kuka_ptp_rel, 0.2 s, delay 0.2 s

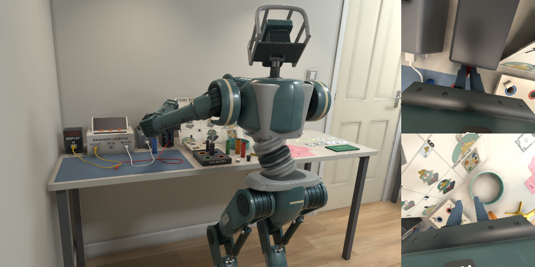R joints 95 13 -85 91 -100 100 -74, 482 -18 185, 23 -13 -96, -49 -87 0, 28. L joints 51 51 -49 95 59 -89 33, 528 311 47, 24 1 -97, 0 -100 -1, 11. Torso joints 328. Base. Camera -908 644 460, 91 -33 -24, -33 -94 3

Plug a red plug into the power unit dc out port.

R: PTP_REL {A1 -0.05, A2 -0.06, A3 -0.04, A4 -0.24, A5 -0.02, A6 -0.06, A7 -0.18}
L: PTP_REL {A1 0.21, A2 -0.30, A3 -0.07, A4 -0.58, A5 0.31, A6 -0.59, A7 -0.38}
L: GRIP(0.3)
SET_base({forward -0.4, left 0.0, turn_left 0.03})
